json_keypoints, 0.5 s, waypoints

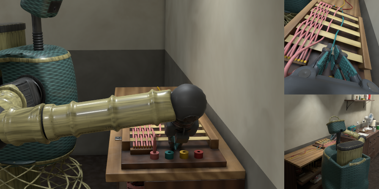R 736 -398 50, -26 70 -67, 94 35 0, 7. Base. Camera 925 -1334 432, -28 92 -26, 96 29 0
{"arm": {"points": [767.3, -481.7, 130.2, 723.4, -403.0, 49.8, 749.1, -393.4, 49.8]}, "base": [0.0, 0.0, 0.000]}

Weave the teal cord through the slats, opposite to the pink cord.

{"arm": {"points": [765.0, -473.5, 146.1, 729.8, -406.2, 52.8, 748.6, -399.2, 52.8]}}
